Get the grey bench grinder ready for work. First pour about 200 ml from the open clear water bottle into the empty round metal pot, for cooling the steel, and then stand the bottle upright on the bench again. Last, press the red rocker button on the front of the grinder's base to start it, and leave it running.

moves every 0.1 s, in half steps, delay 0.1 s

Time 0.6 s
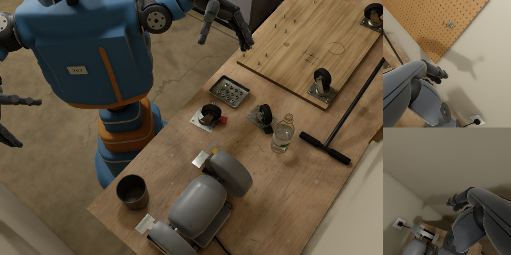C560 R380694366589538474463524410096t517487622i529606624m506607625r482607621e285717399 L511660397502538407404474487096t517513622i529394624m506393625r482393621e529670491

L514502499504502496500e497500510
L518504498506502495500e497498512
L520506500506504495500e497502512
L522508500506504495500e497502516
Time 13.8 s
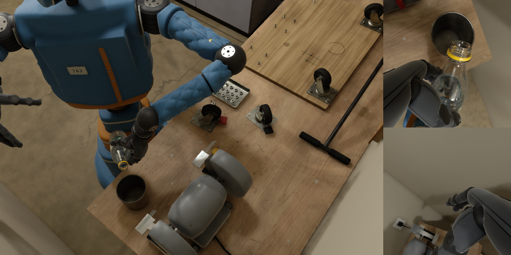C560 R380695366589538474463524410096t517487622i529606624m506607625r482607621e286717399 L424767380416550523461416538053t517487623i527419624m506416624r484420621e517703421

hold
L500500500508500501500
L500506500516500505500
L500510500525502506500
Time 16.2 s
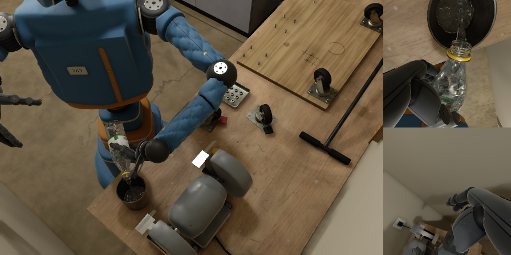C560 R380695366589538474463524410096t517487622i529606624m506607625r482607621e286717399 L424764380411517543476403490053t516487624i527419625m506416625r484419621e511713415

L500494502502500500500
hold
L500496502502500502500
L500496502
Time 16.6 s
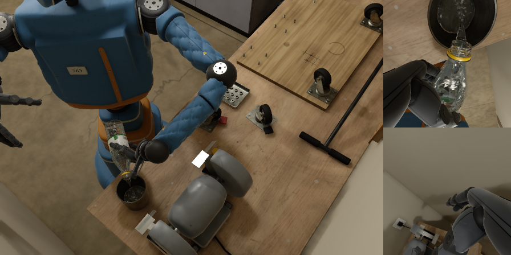C560 R380695366589538474463524410096t517487622i529606624m506607625r482607621e286717399 L424764380411517543476404489053t516487624i527419625m506416625r484419621e510712415

L500496502502500500500
L500494502502500500500
hold
L500494502502500502500e496494496
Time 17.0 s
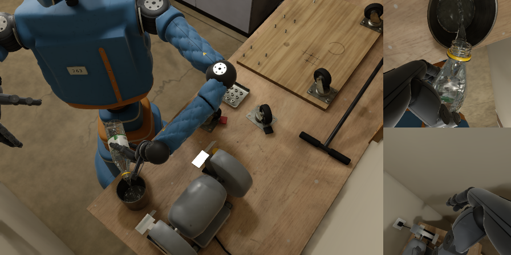C560 R380695366589538474463524410096t517487622i529606624m506607625r482607621e286717399 L424764380411516544477404487053t516487624i527419625m506416625r484419621e510713415

hold
hold
L500496504502500500500
hold
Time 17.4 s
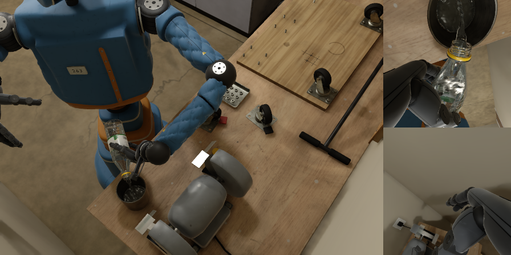C560 R380695366589538474463524410096t517487622i529606624m506607625r482607621e286717399 L424763379411514544477404486053t516487624i527419625m506416625r484420621e510712415

hold
hold
hold
hold
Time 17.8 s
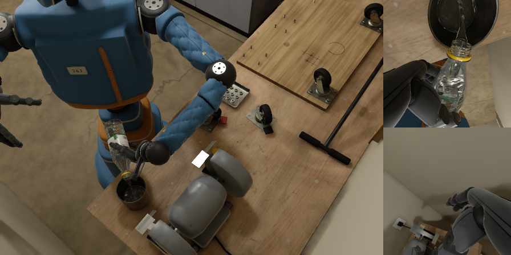C560 R380695366589538474463524410096t517487622i529606624m506607625r482607621e286717399 L424763380411514544477404485053t516487624i527419625m506416625r484420621e510712415

hold
L498494502502502502500
L498492502504502502500
L500492502504500502500
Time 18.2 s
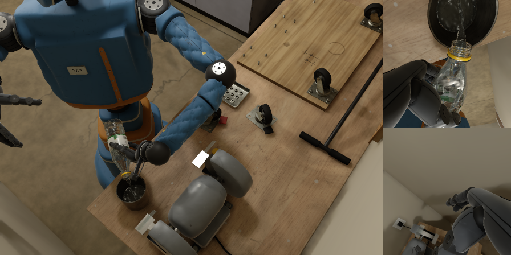C560 R380695366589538474463524410096t517487622i529606624m506607625r482607621e285717399 L424763380411513544478404485053t516487624i527419625m506416625r484420621e510712414

L500492502504500502500
L500494502504500502500
L500494502504500502500
L500494502504500502500
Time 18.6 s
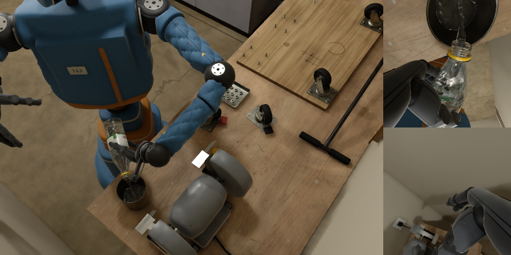C560 R380695366589538474463524410096t517487622i529606624m506607625r482607621e286717399 L424762380411511545479404482053t516487624i527419625m506416625r484420621e509712414

L500494502
L500494502502500500500
L502494502502500500500
L500494502502500500500
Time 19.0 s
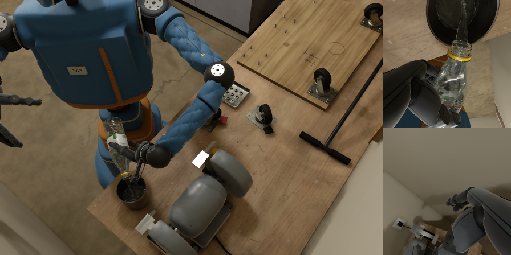C560 R380695366589538474463524410096t517487622i529606624m506607625r482607621e286717399 L424761379411509545480404479053t516487624i527419625m506416625r484420621e509713414

L500496502
L500500502496500500500
L500504504492500499500
L499510506488500495500
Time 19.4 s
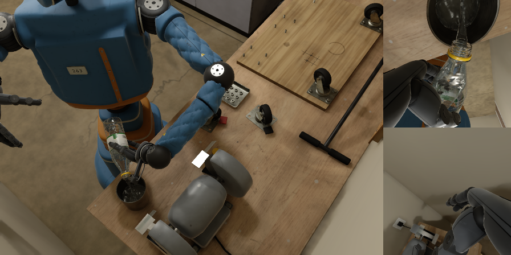C560 R380695366589538474463524410096t517487622i529606624m506607625r482607621e286717399 L424761379411509545480404479053t516487624i527420625m506416625r484420621e509713414

L499514506481500494500
L499518506477500492500
L500522504473500492500
L500522504473500492500
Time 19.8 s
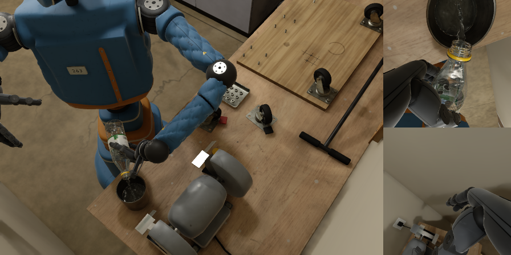C560 R380695366589538474463524410096t517487622i529606624m506607625r482607621e286717399 L424765380412519543475403492053t516487624i527420625m506416625r484420621e511712415

L500518504473500492500
L500510502477500492500
L500502500481500494500
L500498500488498495500
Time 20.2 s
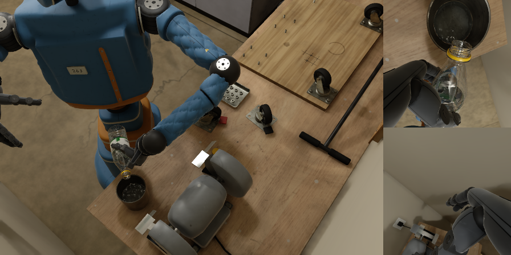C560 R380695366589538474463524410096t517487622i529606624m506607625r482607621e285717399 L424770380413532539470405511053t516487624i527420625m506416625r484420621e513710417

L500498502492498497500
hold
hold
hold
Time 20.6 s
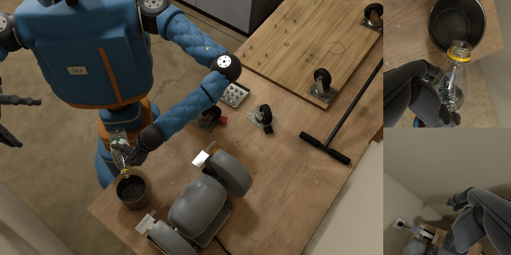C560 R380695366589538474463524410096t517487622i529606624m506607625r482607621e286717399 L424770380414537536467407517053t516487624i527420625m506416625r484420621e514709418

hold
hold
hold
hold
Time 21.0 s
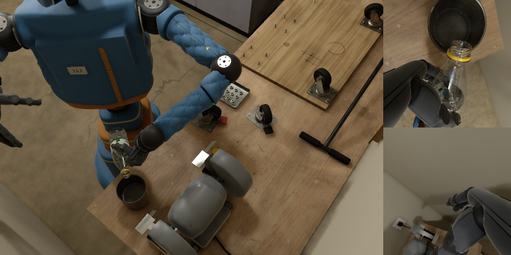C560 R380695366589538474463524410096t517487622i529606624m506607625r482607621e286717399 L424770380414537536467407517053t516487624i527420625m506416625r484420621e514709418

hold
hold
hold
hold
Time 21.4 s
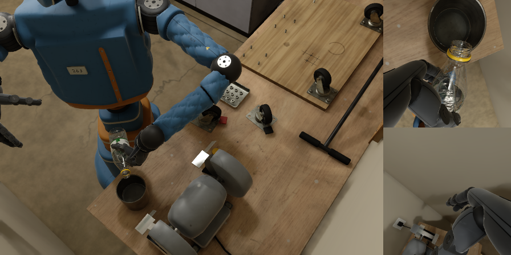C560 R380695366589538474463524410096t517487622i529606624m506607625r482607621e286717399 L424770380414537536467407517053t516487624i527420625m506416625r484420621e514709418

hold
hold
hold
hold
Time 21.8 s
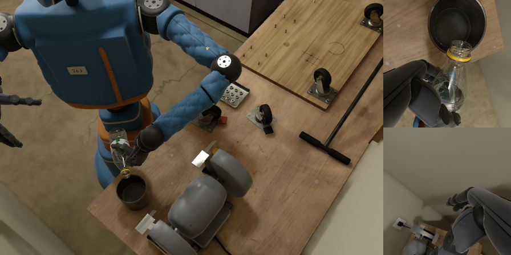C560 R380695366589538474463524410096t517487622i529606624m506607625r482607621e286717399 L424770380414537536467407517053t516487624i527420625m506416625r484420621e514709418

L499478510494500499500
L504458518486500495500e513464513
L526440520481498492500
L550432520481496490500
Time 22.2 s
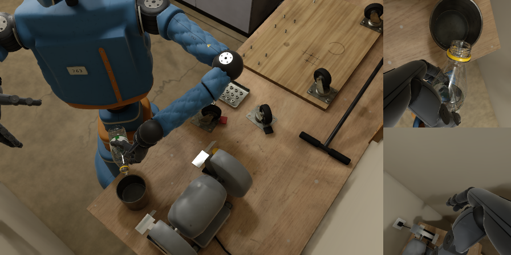C560 R380695366589538474463524410096t517487622i529606624m506607625r482607621e286717399 L424766381415540533466409522053t516487624i527420625m506416625r484420621e516705420

L570428516479494490500
L579428513479494488500
L581430511481492488500
L581430511481492490500
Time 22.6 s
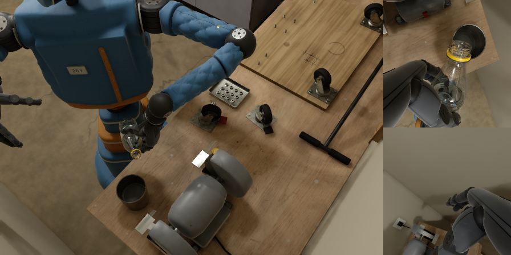C560 R380694366589538474463524410096t517487622i529606624m506607625r482607621e285717399 L438752384417552522457416534053t516487624i527420625m506416625r484420621e526696433

L581430511481494490500
L583430511481494488500
L583434513481492488500
L585438512479492488500
